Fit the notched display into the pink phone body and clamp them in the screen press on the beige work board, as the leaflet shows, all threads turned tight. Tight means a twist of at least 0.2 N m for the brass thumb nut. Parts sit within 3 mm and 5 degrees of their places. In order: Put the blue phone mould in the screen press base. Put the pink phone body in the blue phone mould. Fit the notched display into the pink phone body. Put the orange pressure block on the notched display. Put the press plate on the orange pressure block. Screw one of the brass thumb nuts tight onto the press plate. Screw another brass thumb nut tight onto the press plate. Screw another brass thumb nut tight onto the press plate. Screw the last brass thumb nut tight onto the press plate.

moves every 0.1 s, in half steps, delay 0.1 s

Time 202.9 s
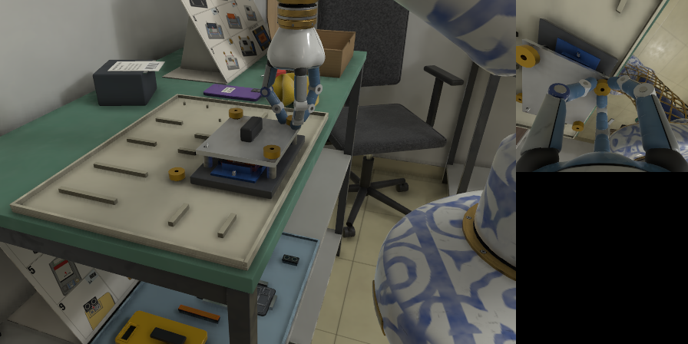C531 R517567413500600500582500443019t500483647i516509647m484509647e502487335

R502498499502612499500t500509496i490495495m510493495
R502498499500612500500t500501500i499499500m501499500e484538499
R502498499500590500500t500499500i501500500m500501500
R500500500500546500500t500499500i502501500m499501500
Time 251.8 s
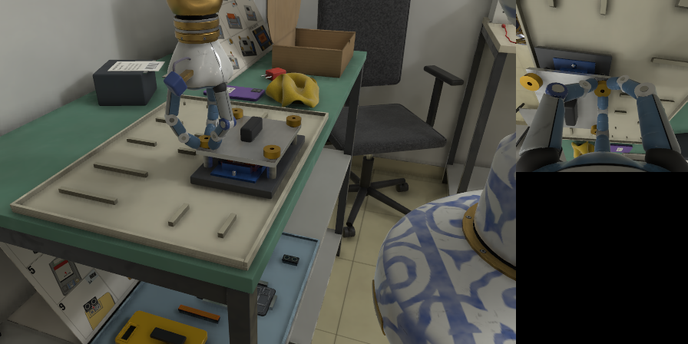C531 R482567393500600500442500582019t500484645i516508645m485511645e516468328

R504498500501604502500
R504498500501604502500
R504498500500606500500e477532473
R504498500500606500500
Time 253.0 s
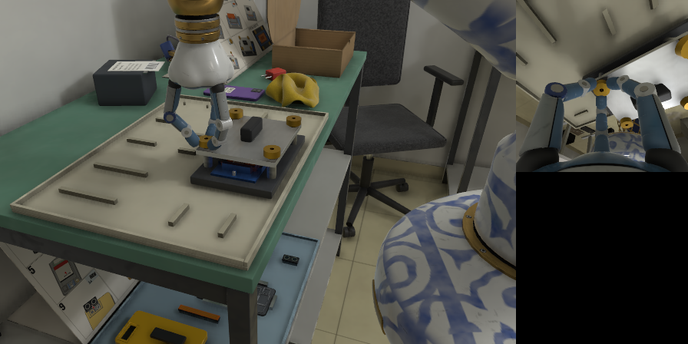C531 R482567393500600500600500502019t500482645i515507645m484508645e504486317

R503498496500582500500
R503496496500582500500
R503496496500576500500i475492485e489526492
R501496497500548500500
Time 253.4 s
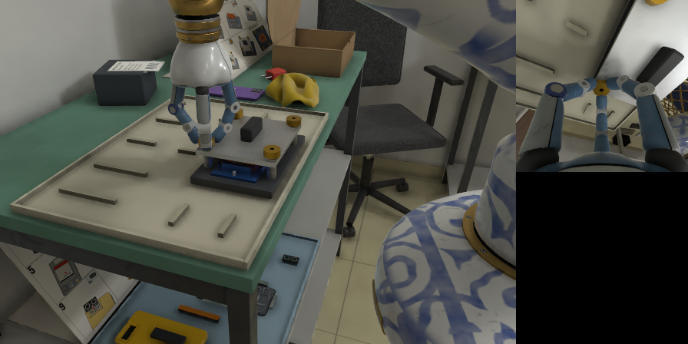C531 R482567393500600500585500447019t500482645i515507645m485509645e502491315

hold
R501498497500506500500t501520489m519482485
hold
hold
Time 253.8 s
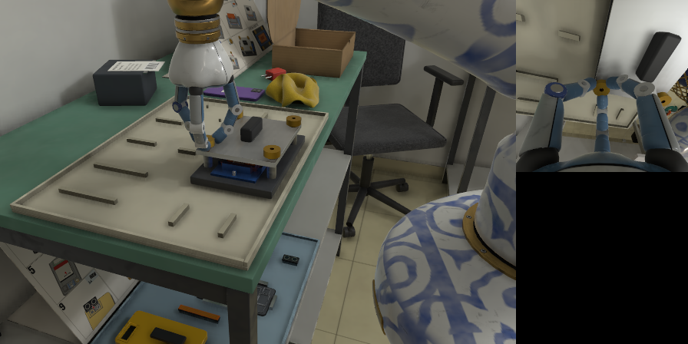C531 R482567393500600500580500441019t500482645i516506645m485509645e501492314

Rt500516492i480495489m515485489
Rt500505498i493498497m505495497
Rt500499500i501500500m499500500
Rt500499500i501501500m499501500
R502498499t500499500m498501500
Rt500499500i501502500m498501500
Rt500499499m498501500
hold
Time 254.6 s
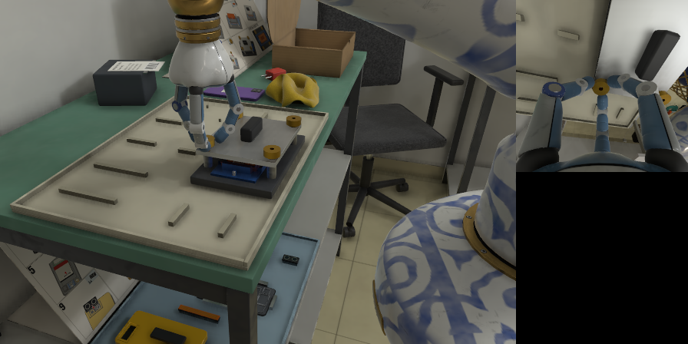C531 R482567393500600500580500440026t500478646i519508645m483511645e501492314

hold
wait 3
R500498500500458500500
R500498500499414498500
R500498500499400498500e513472509
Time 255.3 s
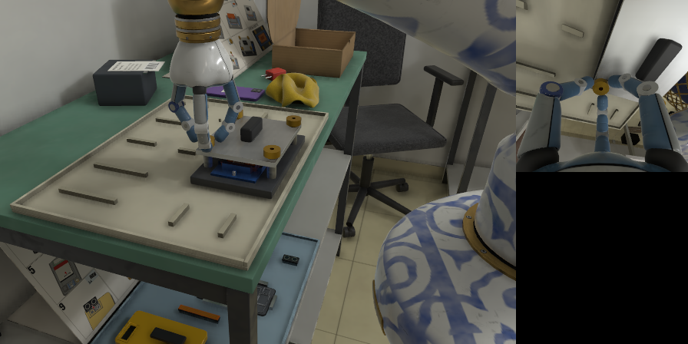C531 R482567393500600500595500467027t500478645i519508645m482511645e503489315

R500498500500400500500i501501500
R500498500498398501500m499500500e514472511
R501500502498398501500t500499501i501502501m498500501
R498500501500400500500
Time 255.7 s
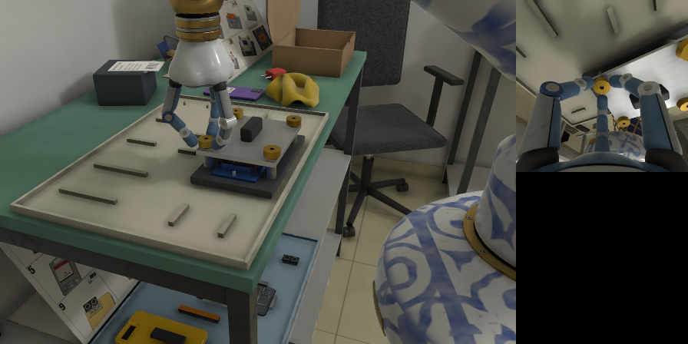C531 R482567393500600500591500542028t500477645i520509646m482511645e506483318

R500498500500400500500i499502501m499500501e517470512
R502498499500398500500t500506501i493498501m505497501
R500500500499406498500t500511501i490496501m509495501
R500500500500442500500t500506500i495498500m505498500
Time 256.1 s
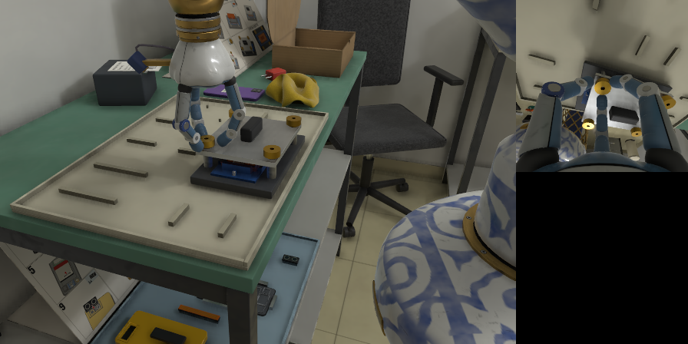C531 R482567393500600500539500592023t500481647i517511648m484509647e510476321

R500502500500488500500t500503497i493495495m506497496
R500502500500542500500t500512491i483487486m516491488e487518491
R500502500500584500500t500520487i474481479m525486481
R501500497500602500500i475484481m523487483
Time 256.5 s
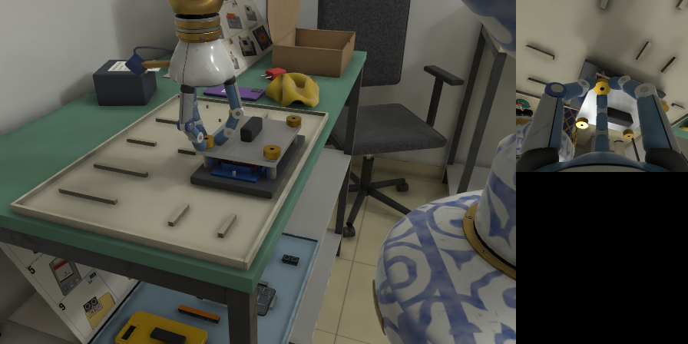C531 R482567393500600500559500581019t500482645i517508646m487510645e508478320

R500498500500604500500t500516491i476489485m518487487e481534482
R501498502501596502500t500513493i477495488m510486491
R501498502502586499500t500515492i473497487m510481490
R502496499500582500500t500517491i472499486m512476487
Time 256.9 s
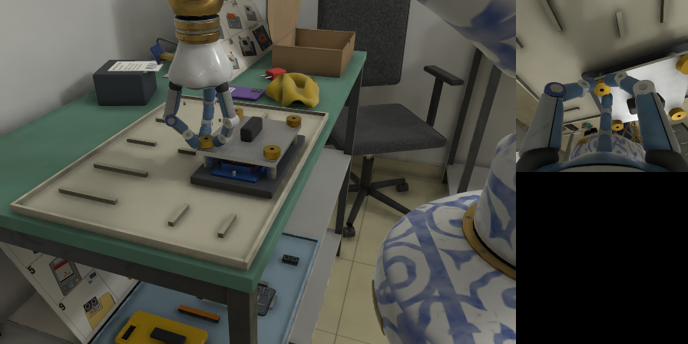C531 R482567393500600500597500522020t500481645i518502644m491515644e505484317

R502496499500582500500t500520489i471498484m512474485e488526488
R503496496500580500500i473501486m512473485
R502498495500580500500i474503487m512471485
R500498496500580500500i474504487m511469484
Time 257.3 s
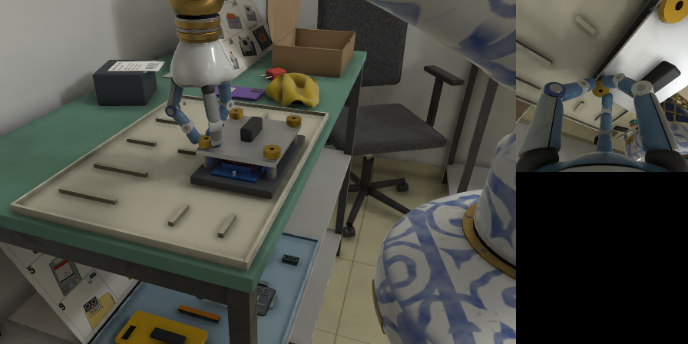C531 R483567394500600500593500463017t500482645i513500643m492515644e502489316

R498496492500574500500t501520489i477506489m510468484e492524488
R496498491500548500500t501521488i480502490m509467484
R491498491t500519490i483491488m515481486
Ri488486490
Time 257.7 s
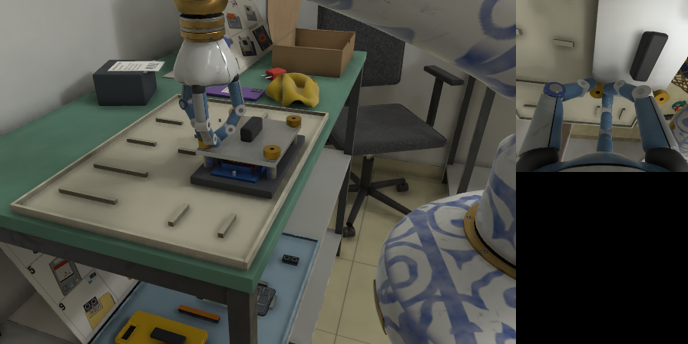C531 R484567394500600501574500432012t500482645i507506641m495514642e501493315

hold
Rt500515492i490491492m505493495
Rt500506497i496498497m500496499
R490500493t500500499i499501500m498500501
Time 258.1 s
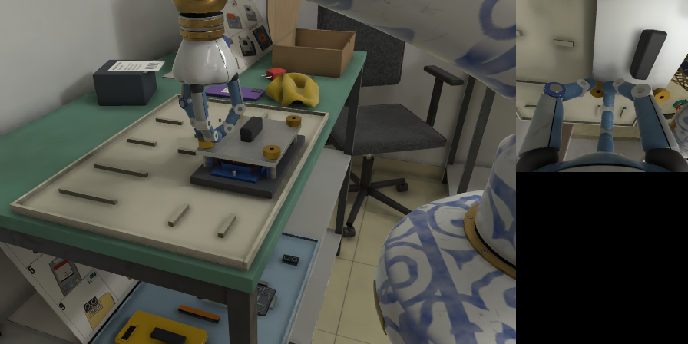C531 R483567394501600500573500432011t500481645i509504641m501512639e501493315

Rt500499500i499502500m497500501
Rt500499500i499502500m496500501
Rt500498500i499502500m496500501
Ri499502500m495499501
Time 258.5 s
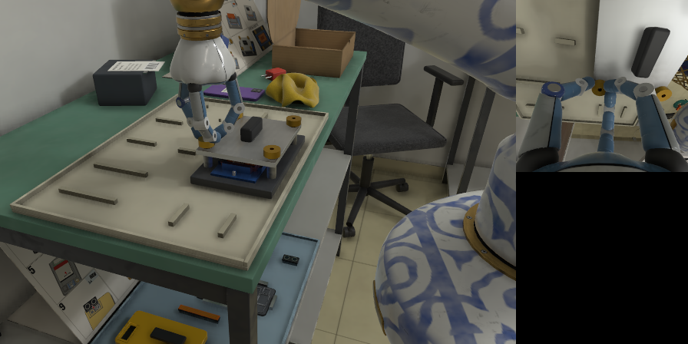C531 R483566394500600500574500432017t500478645i511505641m500515639e501493315

Rm495499501
R496504497500492500500i498503500m496498501
R498504496500460500500t500501500i497503499m496498501
R498502496498426501500t500502500m497497501e509478505
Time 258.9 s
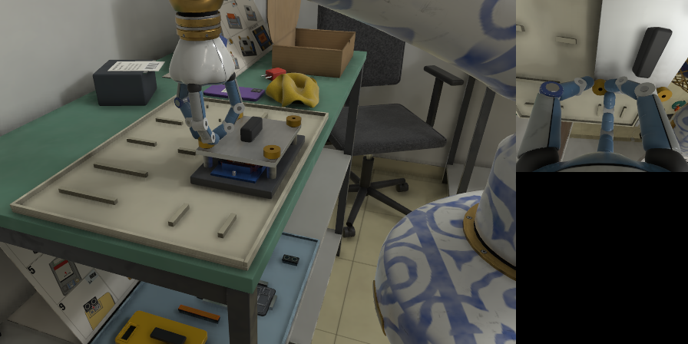C531 R482566393500600501581500441019t500478645i512506641m496515640e502491314

R497502499498408501500i497503499
R497504499500404500500t500501500i504503504m489493505
R499502498500404500500t500504499i502498503m494492503e512476508
R499502498499410498500t500502499i503497502m496494502
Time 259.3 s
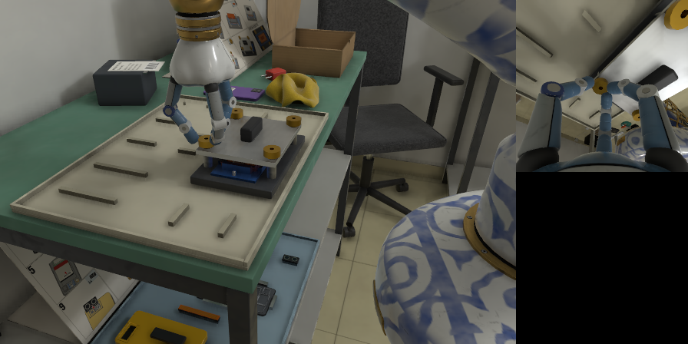C531 R482566393500600500600500506021t500478646i512512643m488511644e504486316

R497504499499444498500i500496500m502498499
R498504501i496495498m506500498
R498504501501506502500t500502499i495494497m507500497
R498504501501518502500t500503499i494493496m508500497
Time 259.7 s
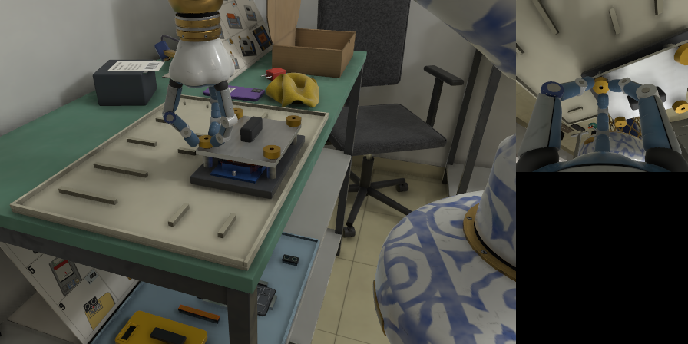C531 R482566393500600500597500526021t500478645i513512644m488510644e505484317

R497502499500522500500t500504499i494493496m509499496
R498502501500522500500i492492496m510499496
R498502501500524500500t500505498i491492494m510498495
R498502501500524500500t500506498i489492494m511497495
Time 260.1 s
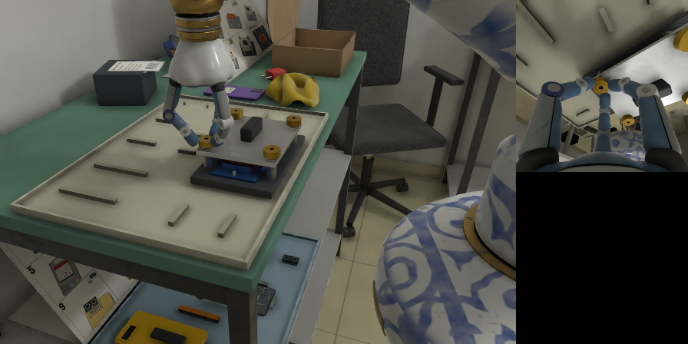C531 R482566393500600500600500509020t500479645i514510644m491512643e504485316

R498502501500524500500i487492493m510496495
R500502500500524500500t500507497m511495494e492514497
R500502500500524500500t500508497i485492492m511494494
R498502501500524500500t500509496i484493491m511493494
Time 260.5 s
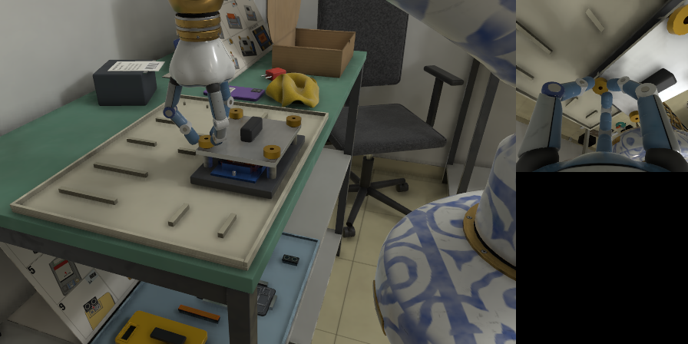C531 R482566393500600500599500490019t500479645i514508643m494514642e503488316

R500504500500524500500t500510496i483493490m510492494
R499504498500526500500i481493489m511491493
R499502498500526500500t500511495m511490492
R499502498498524501500i479494488m511489492
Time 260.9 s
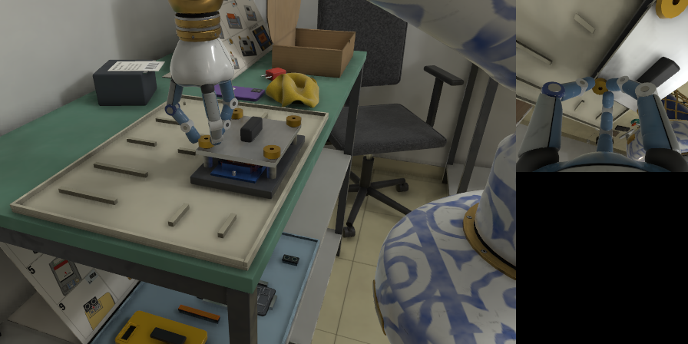C531 R482566393501600500596500471018t500479645i514508643m496514641e503489315

R498504501499524503500t500512494i478493487m511488491
R498504501501524502500t500514494m511487491
R497504499500524500500t500514493i480492488m512486490
R496504497500524500500t500515493i480492487m513485489
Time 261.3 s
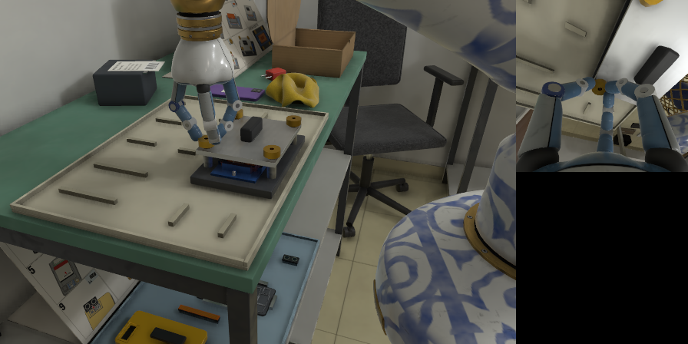C531 R483566393500600500589500453016t500480645i510508641m497515641e502490315

R496504497500526500500i479492487m513483488e494514496
R498504496500526500500t500518491i483488489m511480488
R496504497500524500500
R496504497498522501500
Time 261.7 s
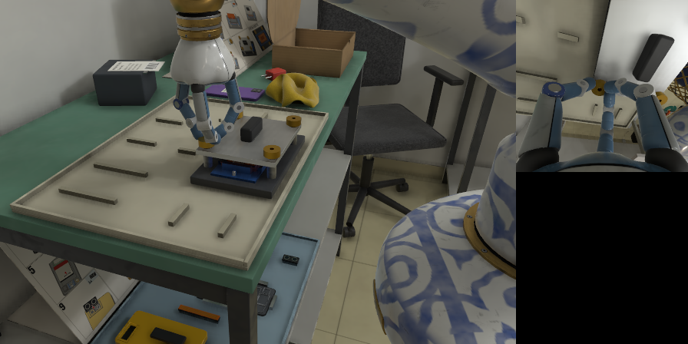C531 R483566394500600501578500437015t500480645i510506641m498515641e501492314

R496504497498514501500t500514493i488493493m505484493
Rt500510496i493496497m500486497
Rt500505498i498499499m496489499
Rt500501500i503502502m491492502
Rt500501500m494499502
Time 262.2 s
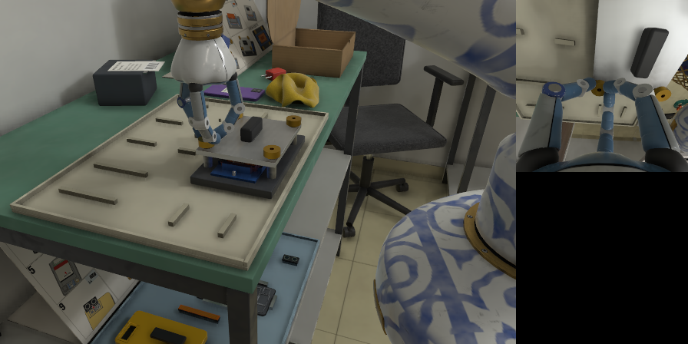C531 R483566394500600500573500432014t500480645i510506641m498515641e501492315

Rt500501500i501501501m498498501
Rt500501499i499500500m501500500
Rt500500499i500500499m499500500
R496504497t500499499i501501499m498501500
Rt500498500i501501500m497501501
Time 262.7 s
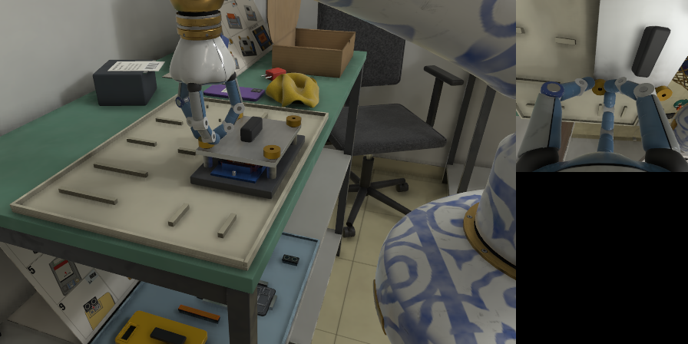C531 R482566393500600500573500432018t500479645i512506641m498516640e501492315

Rt500497500i502502501m495502501
Rt500497500i502502501m494502502
Rt500499500
Rt500502500i502503501m498500501
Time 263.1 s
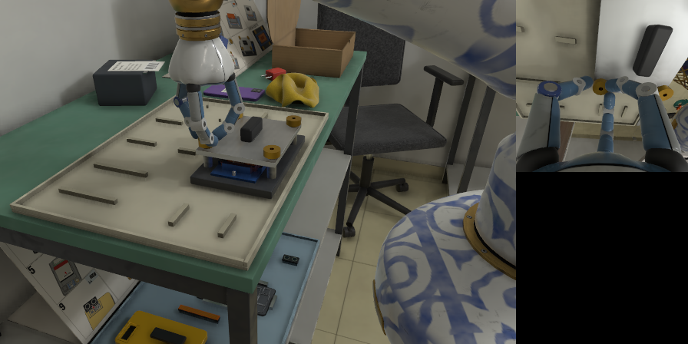C531 R482566393500600500573500432023t500476645i513507641m493518642e501492315

hold
Rm501500499
R500500500
R500498500
R500496500i499500501
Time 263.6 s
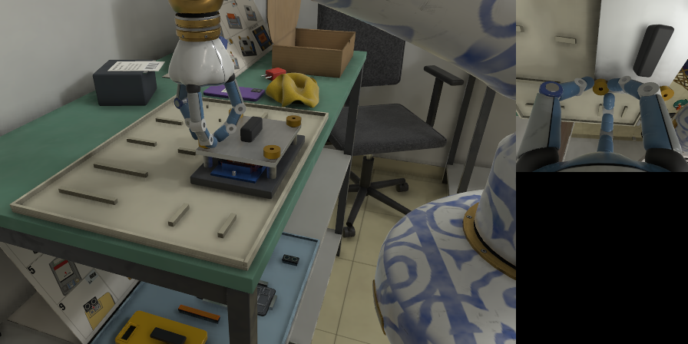C531 R482566393500600500574500432023t500478645i515509642m493517641e501492315

Ri499500500
Ri499499500
Ri499499499
hold
R500496500
R500478500
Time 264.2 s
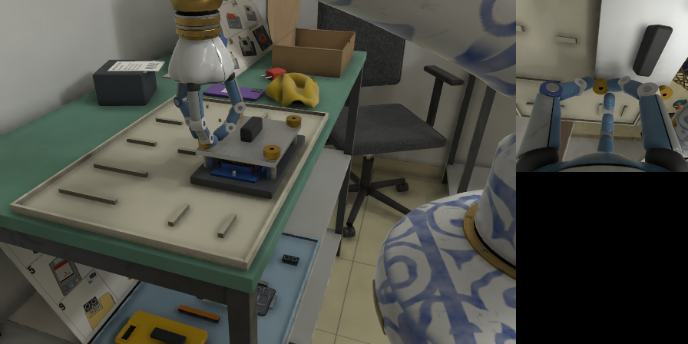C531 R482566393500600500574500433022t500478645i514509642m494517641e501492315

R500456500504496503500t500497500i503501501m494500502
R495438503511478515500t500490501i511506503m483502504e524466476
R490430507521460526500t500484502i518510504m476504505
R485440509531446534500t500481502i521512504m475506504
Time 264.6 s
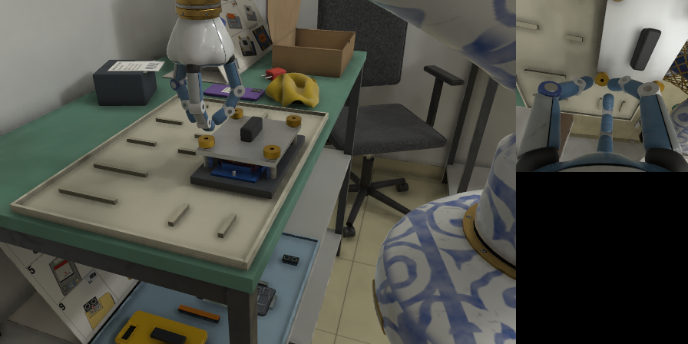C531 R481555394492600506581510442033t500472645i520511644m484518644e506484310

R483456510541438536500t500486501i516509502m482504502e553446453
R481464511549438534500m489503501e551456454
R483466510554442530500m495501500e548462462
R487474510549454524500m497500500e537474472
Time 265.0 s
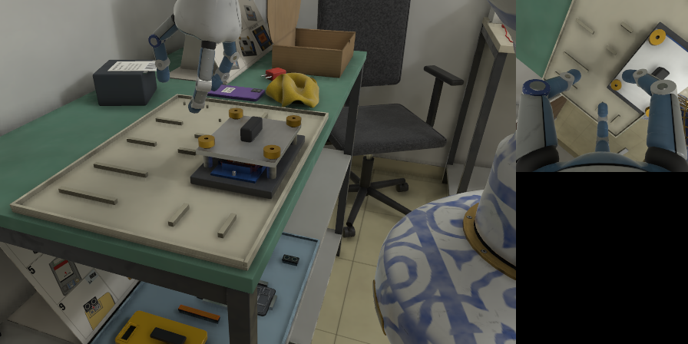C531 R476545397460588525589543490071t500456647i538522647m463522647e517474301

R491482509536468516500
R494490505519484509500m499500500
hold
hold
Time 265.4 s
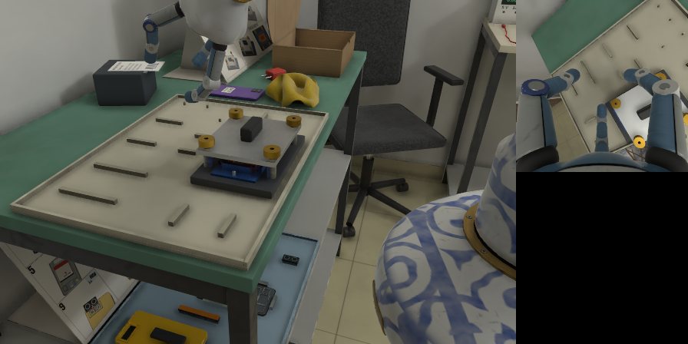C531 R474541399445577534584552518073t500455647i538522647m461522647e520472299

hold
hold
R505510496496496486500t500506500i495497500m505497500
R507522492490492474500t500511500i490494500m510494500
R510530493487490467500t500512500i490494500m511494500
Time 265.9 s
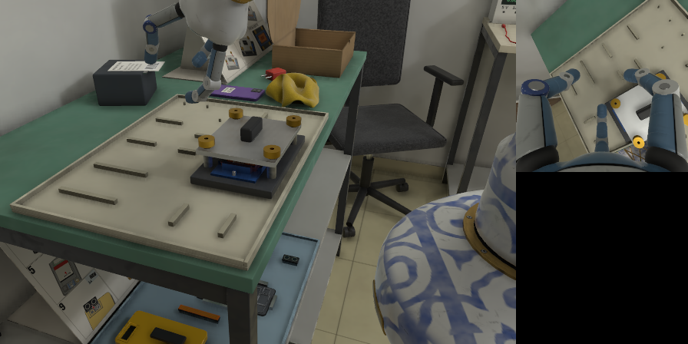C531 R474543398450581532587546519069t500458647i537521647m463521647e519473301

R513532494482488462500t500512500i489494500m511494500
R514534491481488460500t500503499i497499499m503498499e463526535
R514534491481488460500t500509497i488493496m512493496e461532536
R514534491480486461500t500504500i497498500m504498500e462530542
